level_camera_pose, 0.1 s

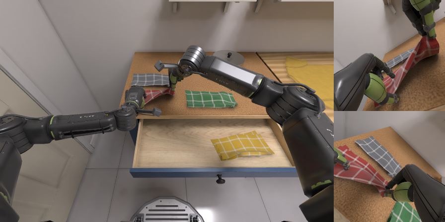R 25 420 490, -8 100 -1, -24 0 97, 0, tips 14 41 126, 17 55 127, 7 45 63, -10 43 56, -22 42 51. L -111 468 466, 8 83 55, 5 55 -83, 30, tips 11 -5 124, 21 -56 126, 7 -44 69, -10 -41 62, -21 -40 55. Base. Head 0 50. Camera 1307, 0 77 64, 100 0 0
R506605373492600499476500597000t500500500i500500500m500500500r500500500l500500500 L472617366508583555505555417030t500500500i500500500m500500500r500500500l500500500 B500500500 E500500

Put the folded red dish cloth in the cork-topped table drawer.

Rt503518494i502483494 L474617368508581558505558418030m500500501
